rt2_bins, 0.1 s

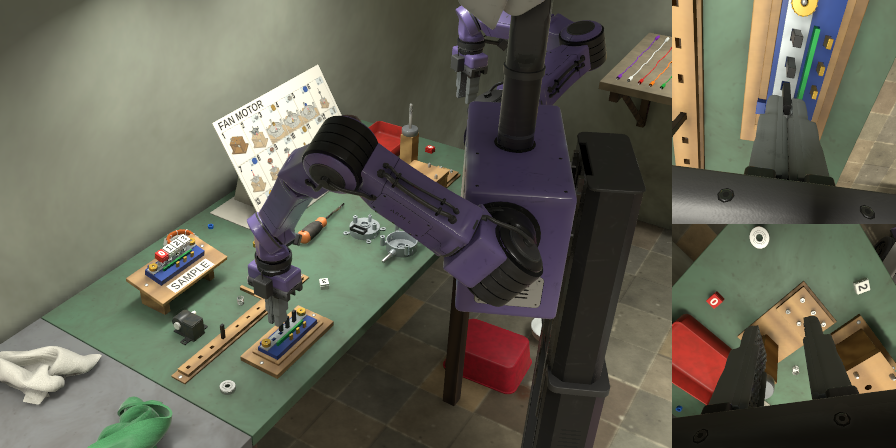R 126 -705 1041, 0 0 -100, -56 83 0, 32. L 467 62 898, 0 0 -100, -90 43 0, 5. Base. Camera 159 1236 1916, 13 -82 -55, -99 -15 -1

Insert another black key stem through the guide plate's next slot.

0 128 128 128 128 128 128 168 128 128 127 128 128 128 255 128 128 128
